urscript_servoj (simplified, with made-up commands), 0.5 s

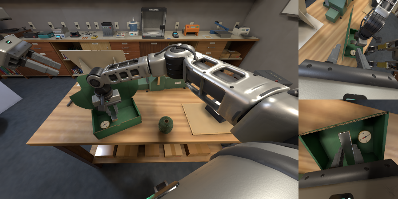R joints 87 7 -103 74 91 -77 66, 474 11 96, -1 0 -100, -1 100 0, 26. L joints 101 38 -92 63 -45 79 -66, 558 144 329, 0 -69 -72, -100 0 0, 44. Torso joints 457. Base. Head -24 46. Camera 114 -32 511, 64 -29 -72, -41 -91 0
right: servoj([1.5189, 0.1235, -1.7913, 1.2882, 1.5906, -1.3420, 1.1538])
right: rq_move(194)
left: servoj([1.7657, 0.6703, -1.6097, 1.1082, -0.7778, 1.3757, -1.1497])
left: rq_move(153)
set_torso([0.457])
set_base([0.000, 0.000, 0.0000])
set_head([-0.4218, 0.8004])

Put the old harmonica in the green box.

right: servoj([1.3814, 0.0748, -1.8657, 1.1642, 1.5158, -1.2158, 1.1101])
right: rq_move(208)
left: servoj([1.7652, 0.6703, -1.6095, 1.1091, -0.7776, 1.3750, -1.1498])
set_base([0.000, 0.000, -0.0003])
set_head([-0.4204, 0.8004])
